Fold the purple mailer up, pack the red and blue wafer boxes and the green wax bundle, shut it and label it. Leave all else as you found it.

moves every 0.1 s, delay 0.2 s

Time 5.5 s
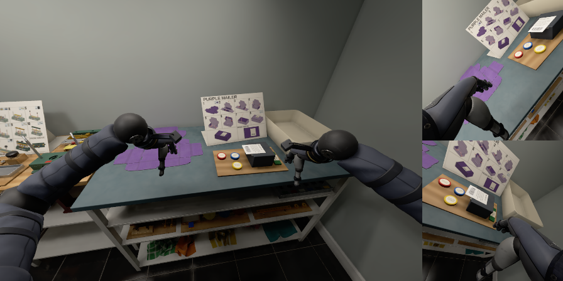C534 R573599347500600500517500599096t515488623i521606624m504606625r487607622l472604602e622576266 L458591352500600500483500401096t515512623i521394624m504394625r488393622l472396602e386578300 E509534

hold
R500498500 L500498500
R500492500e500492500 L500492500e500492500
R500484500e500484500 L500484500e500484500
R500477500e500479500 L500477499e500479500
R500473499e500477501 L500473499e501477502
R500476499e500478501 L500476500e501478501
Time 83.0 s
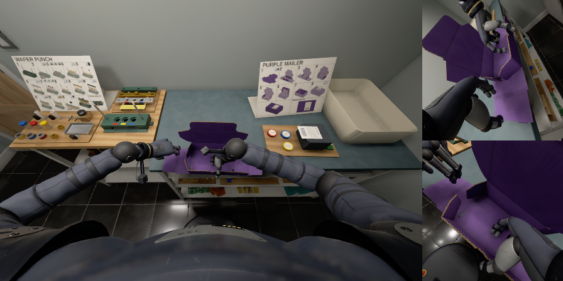C557 R502660314484590459482538591064t515503624i523584625m507580624r490541565l478539559e589611280 L448652328492595529408504461050t515486624i524421625m506420626r490459566l479461560e373594252 E500557

L500502484486513496500
L499512480486513495500
L500520477487513495500
L502522478488513496500
L509515490492508498500
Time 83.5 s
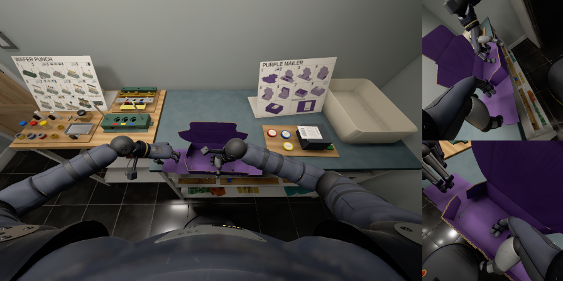C557 R502659314484590459482538591064t515503624i523584625m507580624r490541565l478539559e589611280 L448656318503600507402504481050t515486624i524421625m506420626r490459566l479461560e371591256 E500557

L517505504496503499500
L522499513496501499500
L524498516495501500500
L526498513496501500500
L528499507496500500500
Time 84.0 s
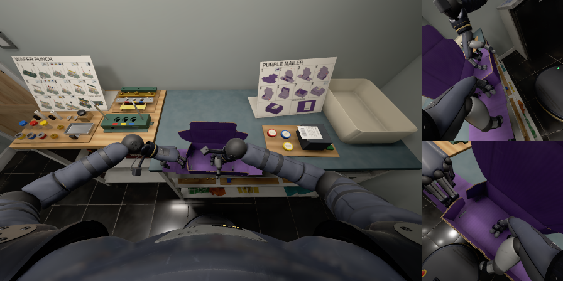C557 R502660314484590459482538591064t515503624i523584625m507580624r490541565l478539559e589611281 L456660318506600496401506488050t515486624i524421625m506420626r490459566l479461560e377596261 E500557

L528500500496500499500
L527501494496501499500
L524501488496501500500
L521501485496501500500
L512501489
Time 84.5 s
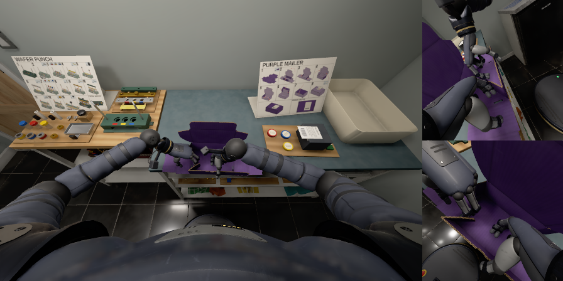C557 R502659314484590459482538591064t515503624i523584625m507580624r490541565l478539559e589611280 L470659319506599488401505490050t515486624i523421625m506420626r490459566l479461560e386603270 E500557

L502501497
L491500508502499500500
L482499516503499500500
L475498515504499500500
L472499510504499500500
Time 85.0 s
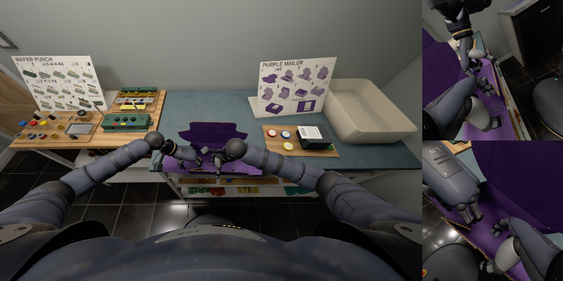C557 R502659314484590459482538591064t515503624i523584625m507580624r490541565l478539559e589611280 L471659318506599488401505489050t515486624i523421625m506420626r490459566l479461560e387604270 E500557

L471500502505499501500
L470501496505500501500
L471501491504500500500
L474500490503499500500
L484500493
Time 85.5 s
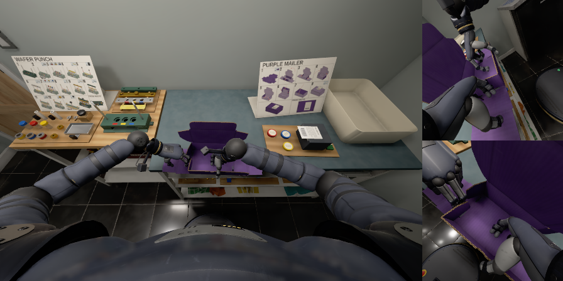C557 R502659314484590459482538591064t515503624i523584625m507580624r490541565l478539559e589611280 L457659319506600496401505489050t515486624i524421625m506420626r490459566l479461560e380599265 E500557

hold
hold
hold
hold
L500490496499493500500
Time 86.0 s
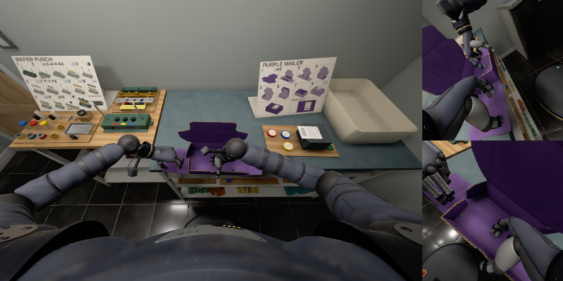C557 R502659314484590459482538591064t515503624i523584625m507580624r490541565l478539559e589611280 L452659317506600498401505488050t515486624i524421625m506420626r490459566l479461560e375595259 E500557

L502481492498486499500
L506479490498482498500
L509482491499482498500
L511485492499482498500
L513487493498482498500
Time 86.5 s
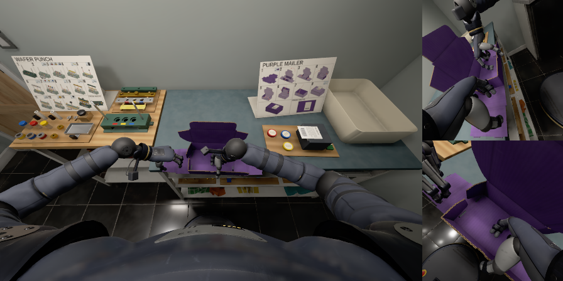C557 R502659314484590459482538591064t515503624i523584625m507580624r490541565l478539559e589611281 L454651313508600497407507465050t515486624i524421625m506420626r490459566l479461560e371590255 E500557

L514489495498483498500
L515491495499483498500
L515493496499482498500
L516494496499482498500
L516495497499482499500
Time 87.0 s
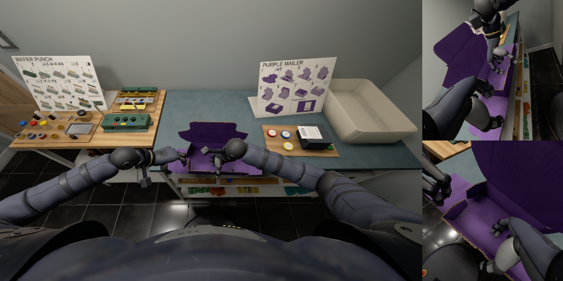C557 R502659314484590459482538591064t515503624i523584625m507580624r490541565l478539559e589611280 L461646310512599498421508439050t515486624i524421625m506420626r490459566l479461560e371592250 E500557

L516496497499482499500
L516498497499482499500
L517500497499482499500
L518503496499483499500
L518507496500484499500
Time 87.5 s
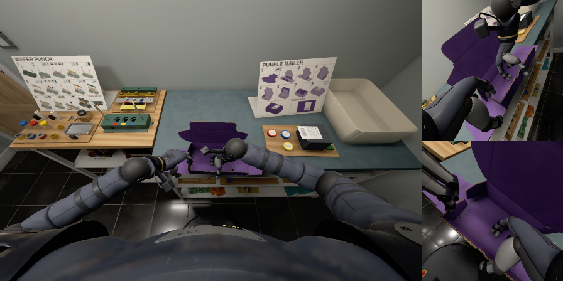C557 R502659314484590459482538591064t515503624i523584625m507580624r490541565l478539559e589611280 L470644308515599501449509414050t515486624i524421625m506420626r490459566l479461560e383609243 E500557

L512517498500490499500
R502505499 L504526500500496500500e508506490
R502500499 L500525500
R502494500 L500518499
R503494501 L501508496500499500500
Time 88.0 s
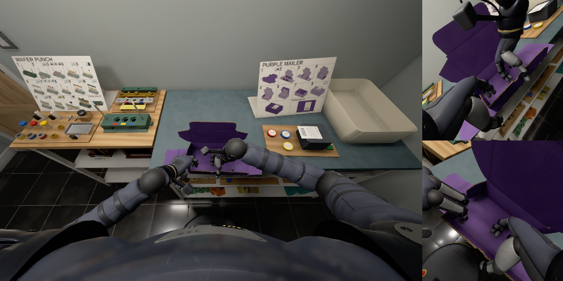C557 R502659314484590458482539590064t515504624i523585625m507582625r490541565l478539559e589611280 L475653307516599503463509407050t515486624i524421625m506420626r490459566l479461560e393617236 E500557

R504497501i500502500m500505500r500500501l501500501 L502502492500498500500
R505500500 L502500490500498500500
R505500501 L501500490500498500500
R504501501 L501500494500498500500
R503501501
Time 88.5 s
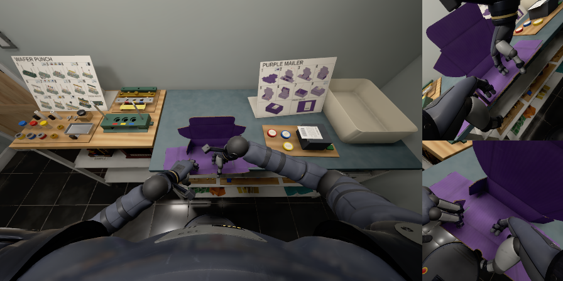C557 R503657314484589458483540590066t515505624i523587625m507586625r490541566l479539559e590610281 L476655303516599504466509406050t515486624i524421625m506420626r490459566l479461560e394617233 E500557

R502504500 L500500500
R501507500 L500500501
R501509500t500501500 L500497504
R500509500m499501501e501500500 L500492506
R500509499m499503501 L500480505
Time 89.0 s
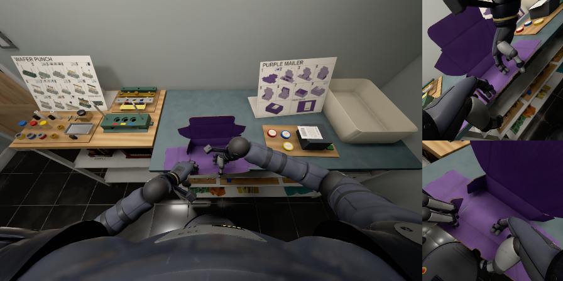C557 R505659315484589458483539590066t515505624i523587625m507586624r490541566l479539560e591610280 L476655303516599504467509406050t515486624i524421625m506420626r490459566l479461560e394618231 E500557

Rt500504500m499504502 L500471503
Rm499506502 L500478501
Rt500506501i501502500m499507503
Rm499508503
Rt500507501i501503500m499509503
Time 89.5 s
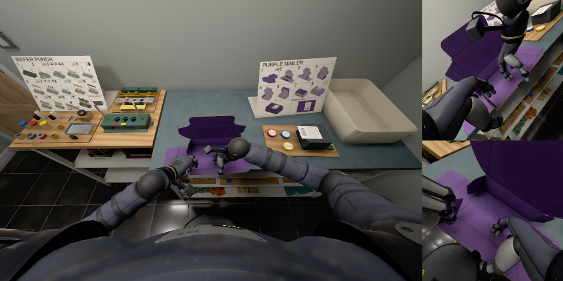C557 R504659315484590459483538591066t515503624i523586625m506583624r490541566l479539560e591609281 L476645304516599504467509406050t515486624i524421625m506420626r490459566l479461560e395618236 E500557

Rt500508500
Rm500510503
Rt500508500m500511503 L501500502
Rm500512503 L501500503
Rt500508500i500499500
Rm500513503
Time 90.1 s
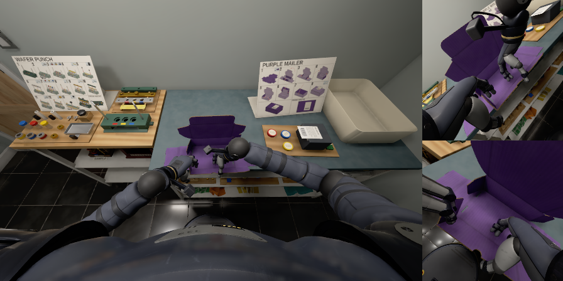C557 R504659315484590460483538591066t515505624i524588625m506584624r490541566l479539560e591609281 L476645305516599504467509406050t515486624i524421625m506420626r490459566l479461560e395618236 E500557

hold
Rm500514503
Rm500515503
R501507499t500507501 L498501498501503499500
R501503499m500516503 L495503488504509497500
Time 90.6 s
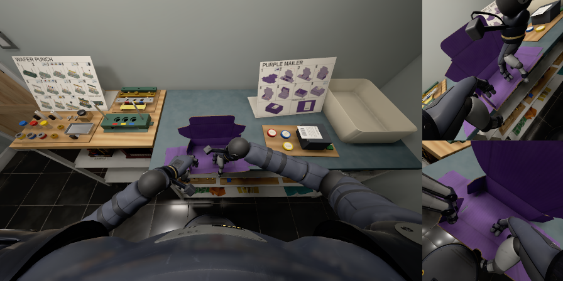C557 R504659315484590460483538591065t515506624i524588625m506584625r490541566l479539560e591609281 L476645305516599504467509406050t515486624i524421625m506420626r490459566l479461560e395619237 E500557

R501500498m499516502 L489506482506514495500
R500497497t500505500m499516501 L483506484508516494500
R500496494 L478505490508516493500
R501498486t500497499m500509499 L475504496508516493500
R502500480t500494500m500503499 L474503500509516493500
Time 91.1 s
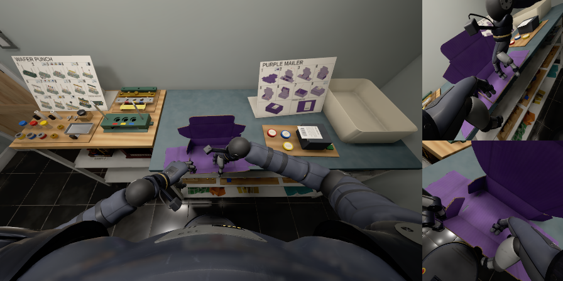C557 R505657314485590459483539591063t515512625i524587625m506592627r490541566l479539560e592609281 L473646299523597509452519415050t515486624i524421625m506420626r490459566l479461560e381607231 E500557

R502501480t500494500m500497499 L474501503510516493500
R501501483m500494500 L474499505509515493500
R500501485m501492500 L476498507508514494500
R500501487m501491499 L477499509508513495500e490467527
R501501486m500491499 L477499511508514495500e495477521
